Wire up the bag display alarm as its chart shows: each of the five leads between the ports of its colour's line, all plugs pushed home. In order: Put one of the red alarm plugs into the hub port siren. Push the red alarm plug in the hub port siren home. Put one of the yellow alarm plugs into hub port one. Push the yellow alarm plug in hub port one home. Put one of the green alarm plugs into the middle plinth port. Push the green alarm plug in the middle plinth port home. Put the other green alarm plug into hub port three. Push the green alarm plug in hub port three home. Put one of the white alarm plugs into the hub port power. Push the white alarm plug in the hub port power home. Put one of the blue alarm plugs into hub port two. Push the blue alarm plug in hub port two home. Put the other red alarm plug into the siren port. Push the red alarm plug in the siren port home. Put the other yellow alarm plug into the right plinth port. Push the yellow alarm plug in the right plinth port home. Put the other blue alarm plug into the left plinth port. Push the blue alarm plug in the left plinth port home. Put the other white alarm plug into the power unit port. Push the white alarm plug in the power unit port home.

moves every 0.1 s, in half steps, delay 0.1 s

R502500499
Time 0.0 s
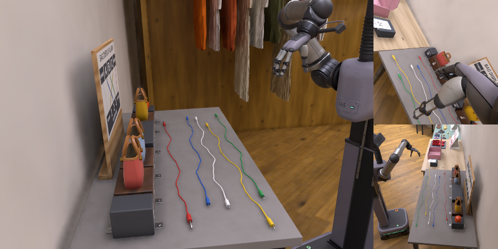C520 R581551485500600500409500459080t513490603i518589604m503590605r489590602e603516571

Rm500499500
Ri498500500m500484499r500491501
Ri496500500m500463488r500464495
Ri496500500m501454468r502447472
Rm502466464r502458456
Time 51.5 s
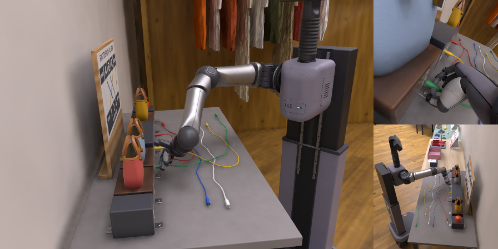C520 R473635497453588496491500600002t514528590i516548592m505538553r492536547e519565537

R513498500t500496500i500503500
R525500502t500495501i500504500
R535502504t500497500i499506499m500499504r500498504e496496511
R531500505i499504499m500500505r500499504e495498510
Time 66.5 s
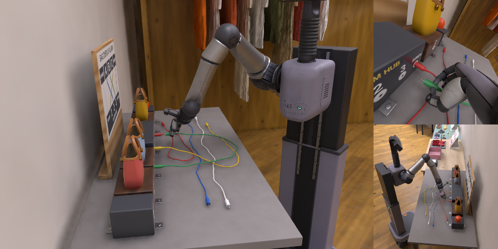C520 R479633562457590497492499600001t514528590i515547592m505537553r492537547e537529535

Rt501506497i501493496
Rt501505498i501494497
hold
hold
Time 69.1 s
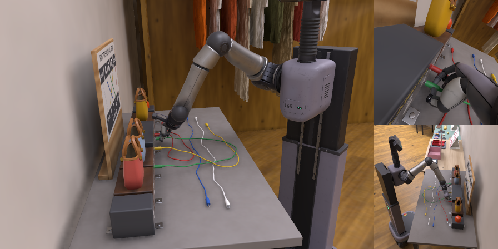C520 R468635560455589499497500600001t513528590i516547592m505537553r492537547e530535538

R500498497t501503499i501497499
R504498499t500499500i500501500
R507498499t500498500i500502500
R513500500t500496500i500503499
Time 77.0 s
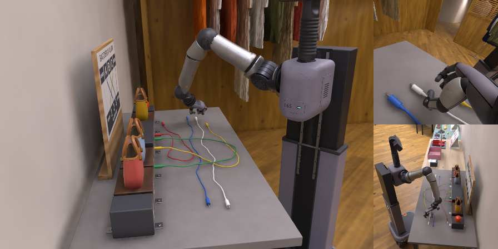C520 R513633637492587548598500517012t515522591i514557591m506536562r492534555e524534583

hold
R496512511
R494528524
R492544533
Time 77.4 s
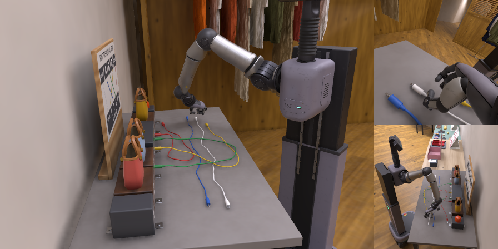C520 R512634638492588548598500517012t515522591i514557591m506536562r492534555e524534584

R491554532
R496550522
R499542511501502502500
R501526504
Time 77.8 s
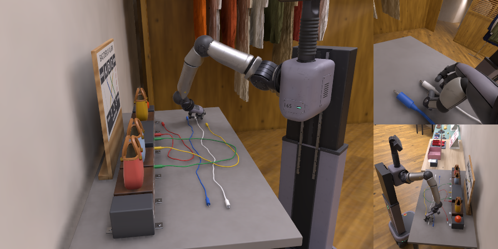C520 R511643643492588548599500517012t515522591i514557591m506536562r492534555e521543589

hold
R502504499500500500500
Rt500504500i500496500
Ri500495500
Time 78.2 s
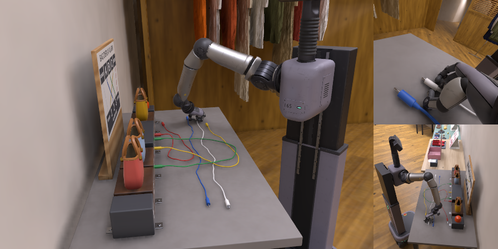C520 R511644643492587548599500517011t515522591i514556591m506536562r492534555e520544589

Rt500504500i501495500
Ri501495500
R502500499t499502500i500495500
Rt499502500i500495500
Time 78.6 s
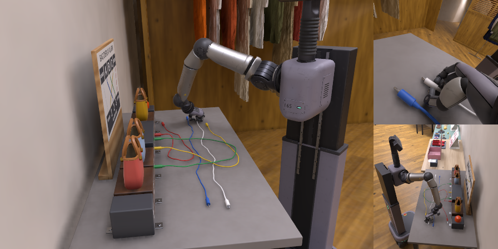C520 R511644643492587548599500517004t515526591i515550592m506536562r492534555e520544589

Rt499503500i500495500
Rt499500499i500499499
Rt500503498i501496498m500500499r500500499
Rt500506497i501493496m500500497r500500497
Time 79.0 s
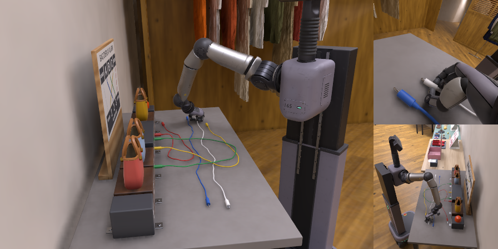C520 R511644643492588548599500517003t515527590i515548591m506536562r492534555e520544590

Ri501494497
Rt500504499i501496499m500500497r500500498
Rt500502499i501498499m500500497r500500498
Rr500500498
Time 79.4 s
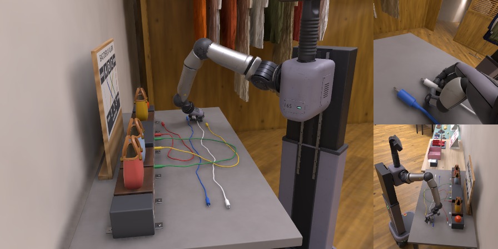C520 R511644643492587548599500517002t515527590i516547592m506536558r492534552e520544589

Ri500497499
R500498500r500501499
R500496500
R502482499t500503499
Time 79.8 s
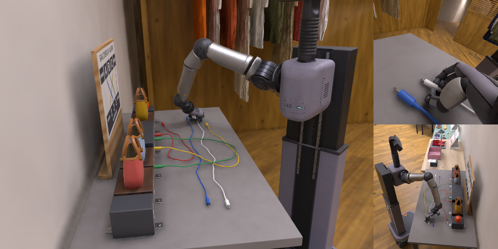C520 R511644643492588548599500517002t515527590i515547592m506536557r492535550e520544590

R504466499t500503500
R507448499
R510438499
R507450499t500503499
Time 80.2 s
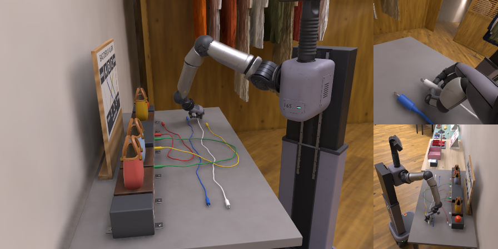C520 R512638643492587548599500517002t515527591i515547592m506536557r492535550e522539588

hold
hold
hold
hold
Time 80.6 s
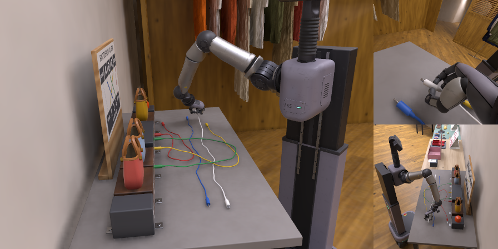C520 R512635643492588548599500517002t514527591i515547592m506536557r492535550e523537587

hold
hold
R500498497
R497498497
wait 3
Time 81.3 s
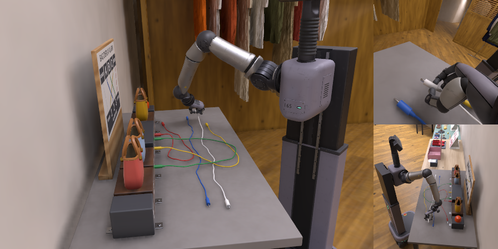C520 R512634643492587548599500517002t514527591i515547592m506536557r492535550e523537587

hold
R499478490500498500500t501505498i501495497
R497458476500494500500i501494497m500501498r500500498
R489448438500480500500t500507498m500500498e518452445
R480452398500464500500i501494497m500500498e522446418
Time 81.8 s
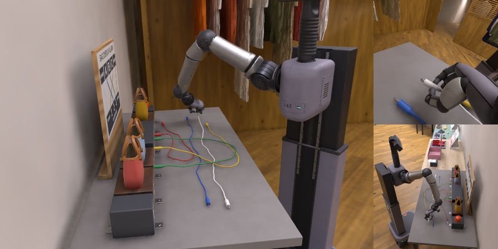C520 R511631641491588548598500518002t515527590i515547592m506537555r492535549e525533584

R472468363499450498500m500501498r500501498e521450399
R467480343499444498500t501507497i501493496e525458394
R465490334497440500500t502508496i502492495e525468394
R464496333497440500500t502510495i502491494e527476397
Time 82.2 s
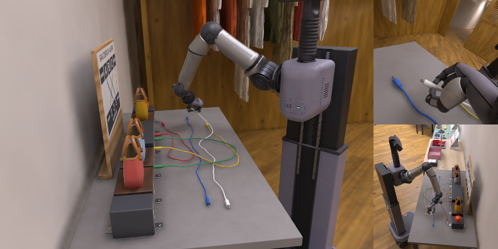C520 R506626621480588544591500542002t514528591i515547592m506538553r492536547e528526568

R464498330496438498500t502511495i502490494e528482401
R464500330497438497500t502512494i502489493
R466500329497438497500i502488493
R464500330499438498500
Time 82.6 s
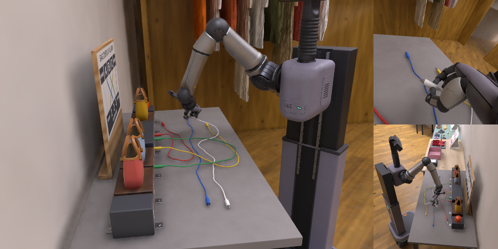C520 R500626594468588534572500570001t514528590i515547591m506538553r492536547e533523553

R464500330499438498500
R464500330499438498500e532506427
R464500330499438498500e530510431
R463500329497438497500e527514437
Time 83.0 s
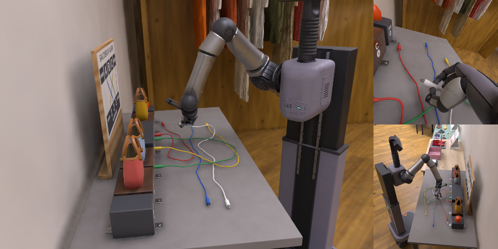C520 R494626571460589523549499587001t514528590i516546592m506538553r492536547e536524544

R461504330497438497500e521520442
R459508334497438497500t502509496i502492496m500500499e515528444
R457518344499442498500t502510495i502491495
R455528362499448498500t502511494i502489493
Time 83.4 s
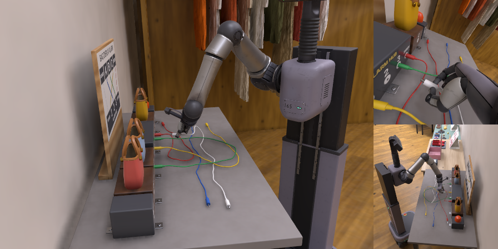C520 R487627544456590508517499598002t514528590i516546592m506538553r492536547e540527534

R456540398500464500500t502512493i500488492
R461546436
R474538470498490501500t502512494
R485522489
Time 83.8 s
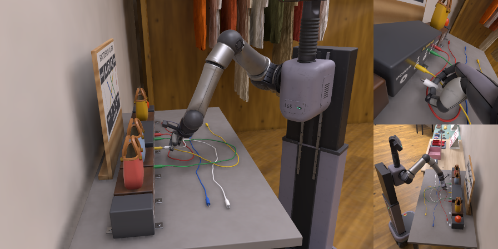C520 R480632526456590499495499600001t515528590i516546592m506538552r492536547e538534527

Rt501508496i501492495
Rt501505498i501495498
hold
Ri501494497
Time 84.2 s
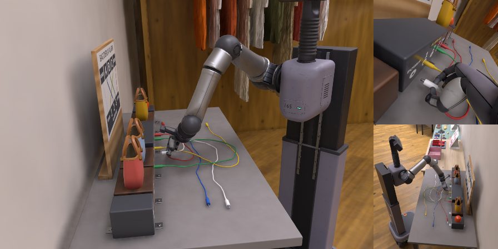C520 R478635524456590497493500600002t515528590i516547592m506538552r492536547e537537527

hold
hold
hold
R504496502
hold
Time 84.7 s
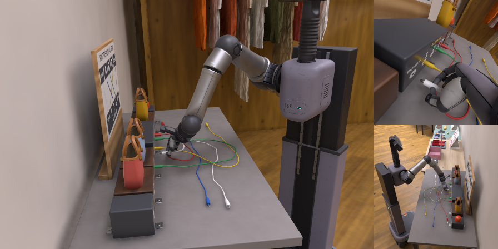C520 R478635524456590497493500600002t515528590i515547592m506538552r492536547e537537527

hold
R503498500
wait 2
R489500499500508500500
R477502498501514502500
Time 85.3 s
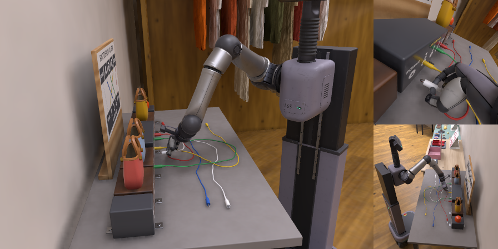C520 R478635525456590497493500600002t515528590i515547592m506538552r492536547e537537527

R473502499
R475502498
R479500497
R480498499
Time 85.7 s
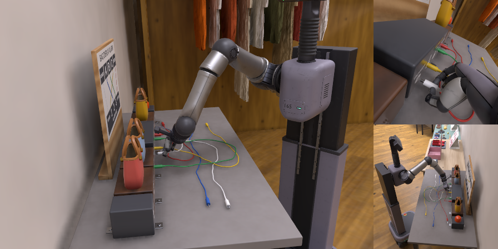C520 R474636524456590500499499600002t515528590i515547592m506538552r492536547e534540527

R482498497498500501500
R482498497
R483498496t502507497i502493496
Rt503508497i502492495
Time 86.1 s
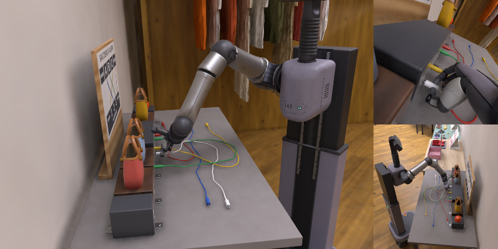C520 R471636524455589500499500600002t514528590i516547592m506538552r492536547e532542528

R493500498t503509496i502491494
Rt503511495i501489493
Rt503512494i500488492
hold
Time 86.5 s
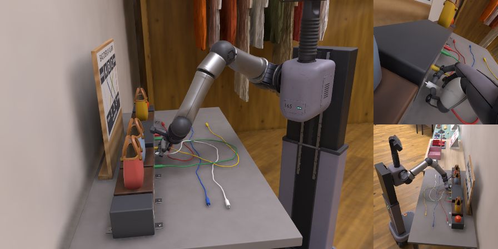C520 R471636524455589500499500600002t513528590i518547592m506538552r492536547e532542528

hold
hold
R503498500t504514493i503486491
R504498502t505517491i504484489
R501498502t505517490i504484488
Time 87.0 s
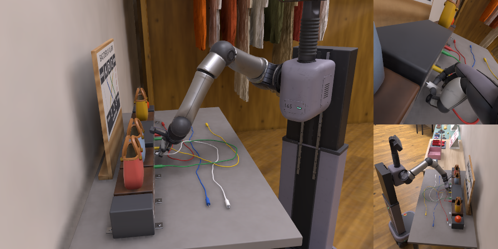C520 R470636524455589499499500600002t513528590i515547592m506538552r492536547e532542528

R496500501
R490500501t504518490i504484488
R486500499
hold
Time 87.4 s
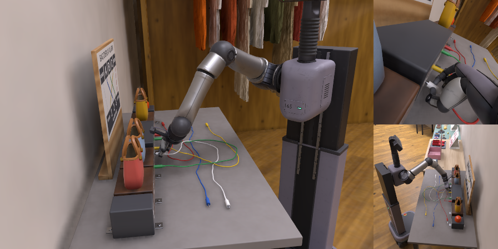C520 R470636524455590500499500600002t514528590i515546592m506538552r492536547e532542528

hold
hold
hold
hold
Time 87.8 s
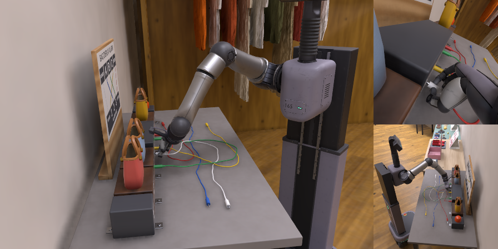C520 R470636524455590500499500600001t513528590i515547592m506538552r492536547e532543528

hold
R498498501
R503498503
R500498503
R496498501
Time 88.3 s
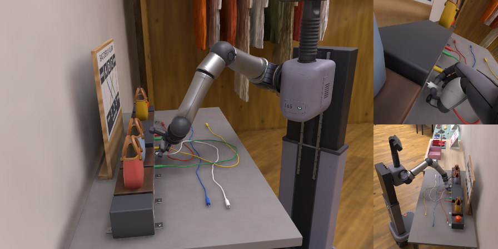C520 R470636524455589499499500600001t513528590i515546592m506538552r492536547e532542528

R490498498
R487500498
R487498498
R486498499
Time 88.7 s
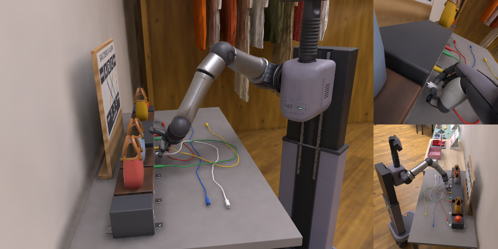C520 R470636524455590500499500600001t513528590i515547592m506538552r492536547e531543528

hold
R487498500
hold
R489500499t507517490
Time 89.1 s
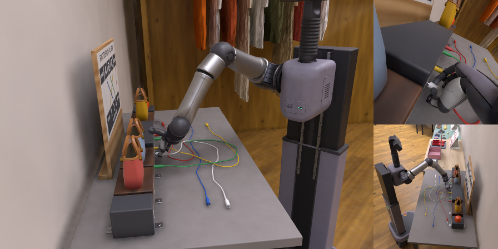C520 R470636524455590500499500600001t512528590i515547592m506538552r492536547e531543528

hold
hold
hold
hold
hold
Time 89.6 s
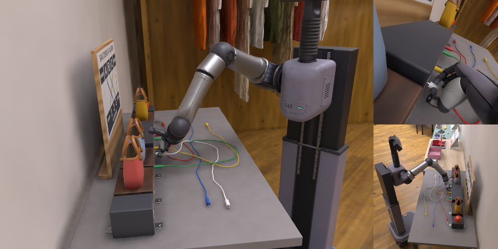C520 R470636524455589500499500600001t513528590i515546592m506538552r492536547e531543528

R496498498t504509496i502491495
R502498499t499500500i500499500
R507500499t500498500i500501500
R513502500t500497500i499503500
R533504501t500496501i499504500e516488488
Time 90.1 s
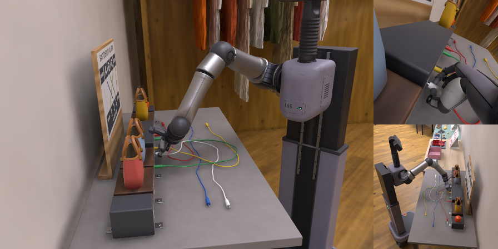C520 R470636524455589500499500600004t512526590i516548592m506538552r492536547e532542528

R547502502t500495500i498508499m500499502r500499502e524484485
R542500503t501497500m500499505r500499504
R528498502t502500500i500504500r500499504
R513498502m500500505r500499505
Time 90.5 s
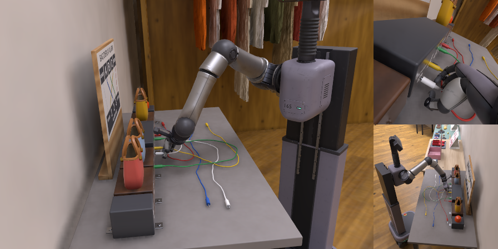C520 R475637524455589499499500600011t513522590i515555591m506537554r492535549e534541526

Rt501504500i500496500m499500506r500499505
Rt500505500i500495500
Rt500504500i500495500
Ri501495500m500500501
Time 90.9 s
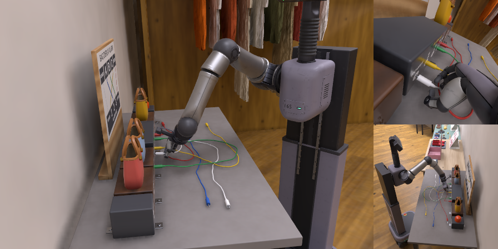C520 R476637524455589499499500600006t514526590i515552592m505537562r492534555e535540526

Rt501502500i501495500
Ri501495500
Rt500502500i500495500
Rt500503500i500495499
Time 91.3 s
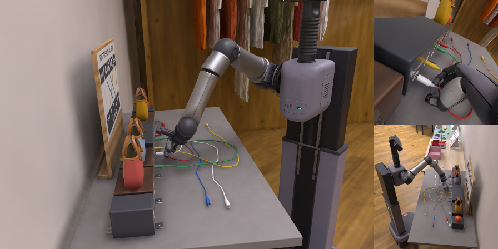C520 R476637524455589499499500600000t515529590i516547592m505536562r492534555e535540526

Rt500504500i500499500
Rt500502499i500497498
Rt501505497i502493496m500500498r500500498
Rt501509495i502489494m500500497
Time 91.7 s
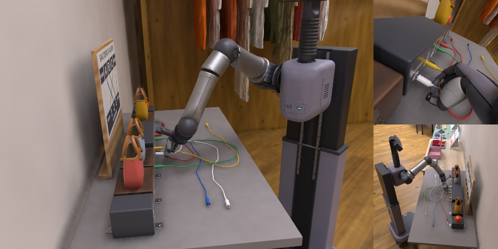C520 R476637524455589499499500600000t515530591i516545592m505536562r492534555e535540526

Ri502489494r500500497
Rt501510495m500500497
Rr500500498
Rm500500497r500500498
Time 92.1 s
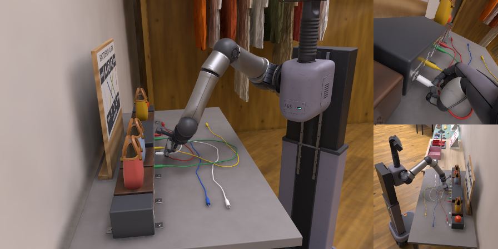C520 R476637524455589499499500600000t515530590i516543592m505537558r492534551e535540526

Rr500500498
R497496500
R490492498m500500498r500500498
R485492497
R480494496
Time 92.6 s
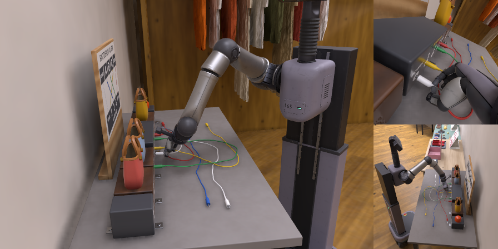C520 R476636524455590500499500600000t513531590i516544592m505537555r492534549e535540527

R476498494m500501498r500501499
R474500494
hold
R485500497i502490493r500501499
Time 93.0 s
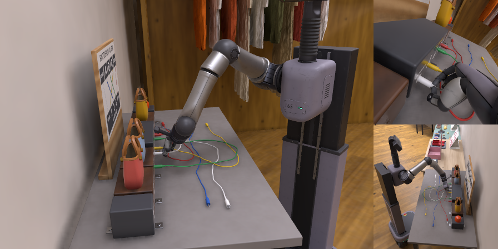C520 R474636524456590500499500600000t513531590i516544592m505538553r492535548e534541527

R494498500
R504500502
hold
R504500502
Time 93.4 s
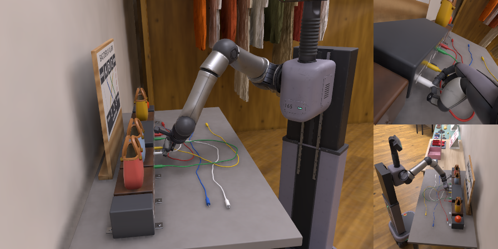C520 R474636524455589500499500600000t513531590i516544592m505538553r492536547e534540527

hold
R503498500
Rt502508496i501491495
Rt502505498i501494497
Rt501504498i500495497
Rt501501499i499499498m500500502r500500501
Rt500496500i498507499m500499506r500499504
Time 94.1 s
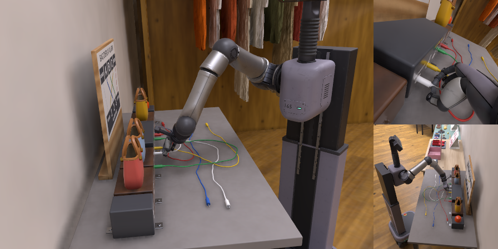C520 R475636524455589500499500600000t514530590i516544592m505538553r492536547e534540527

R502498499t500492501i498512500m500499505r500499504
Rt500492501i498512500m500500507r500498506
Ri499507500r500499505
Rt500498500
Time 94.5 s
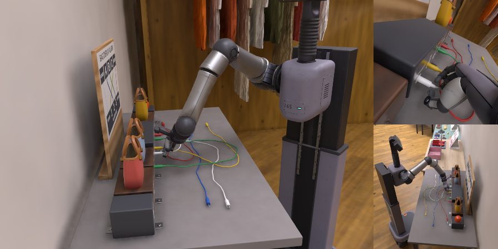C520 R474636524455589500499500600012t514522591i514557591m505537561r492534554e534540527

Rm500500501
R503494500
R510478502500502500500
R518460511500504500500
R528446542500516500500
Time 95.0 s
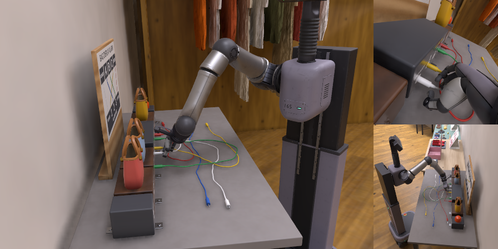C520 R475634525455590500499500600013t514522591i514557591m505537562r492534555e535538528

R536442578501530502500e517442535
R540452616501544502500e510444545
R541466642501552502500e500454552
R538480657501556502500e490464559
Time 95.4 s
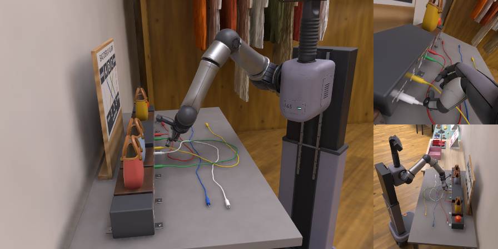C520 R479627534455589505511500599013t514522591i514557591m505537562r492534555e537531532

R537488661501558502500e483474563
R535494666501558502500e480482565
R535498666501558502500e477488568
R535498666501558502500e474492570
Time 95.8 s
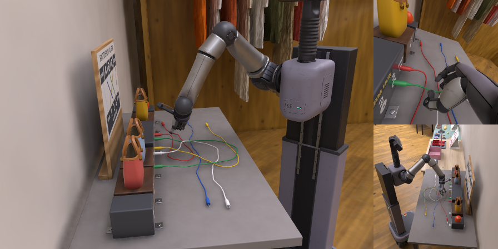C520 R484625559458589518540500591013t514522591i514557591m505537562r492534555e535526541

R535498666501558502500e472496575
R535498666501558502500e472502580
R534498664503556500500e471506583
R534500664503556500500e472512587
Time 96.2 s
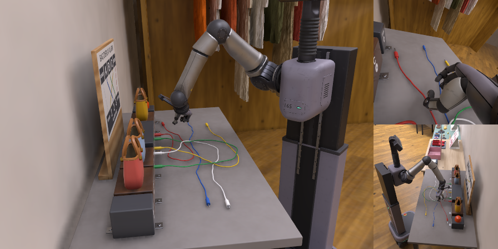C520 R490625589466589532569500572013t514522591i514557591m505537562r492534555e530525556

R534500664503556500500e475518590
R534502664503558500500e476524595
R534504664503558500500e476532598
R532510660503556500500e476542598
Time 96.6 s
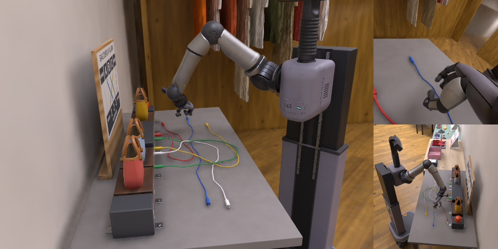C520 R495625614478588541588500548013t514522591i514557591m505537562r492534555e526528571

R530520648503552500500
R524538617503544500500
R517548581503534500500
R511542543
